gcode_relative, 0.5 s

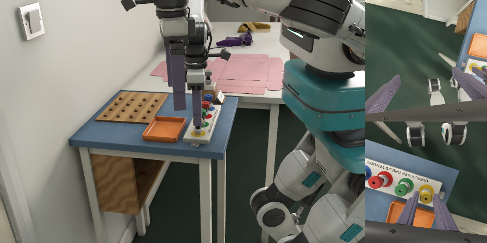R 399 -75 68, 0 0 -100, 19 98 0, 35. L 481 166 258, 0 0 -100, 0 -100 0, 128. Base. Camera 544 917 561, -9 -89 -45, -99 12 -4

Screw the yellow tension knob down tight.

T1 G91 G1 X0.6 Y-0.1 Z0.5 A0.2 B-0.1 C56.6 S35.3
